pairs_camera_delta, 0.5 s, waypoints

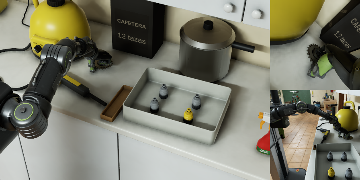R -159 -100 1987, 0 76 65, 56 -55 63, 25, tips 19 22 97, 19 78 98, 6 50 71, -12 46 64, -26 44 58. Camera 1222, 0 -76 -65

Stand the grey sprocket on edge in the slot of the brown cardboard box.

position x=+0 y=+1 z=+1 rotation rx=-0.1 ry=+0.0 rz=+0.0 grip=-8 thumb thumb_x=+0 thumb_y=+5 thumb_z=+0 index index_x=+1 index_y=-5 index_z=+0 middle middle_x=+1 middle_y=+0 middle_z=+0 ring ring_x=+0 ring_y=+0 ring_z=+1 little little_x=+0 little_y=+0 little_z=+1
